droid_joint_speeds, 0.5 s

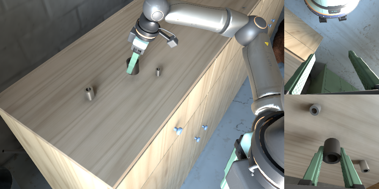R joints 31 111 -15 93 -80 89 -155, 351 -579 56, 29 -17 -94, 49 87 -1, 34. L joints 153 -2 -96 56 150 -115 70, 283 -30 254, 0 0 -100, 0 100 0, 80. Torso joints 358. Camera 417 49 596, -10 -67 -73, -98 18 -3

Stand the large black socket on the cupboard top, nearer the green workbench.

[-0.72, 0.07, 0.72, 0.38, 0.15, -0.15, 0.35, 1.00, 0.00, 0.00, 0.00, 0.00, 0.00, 0.00, 0.00, 0.00, 0.000]
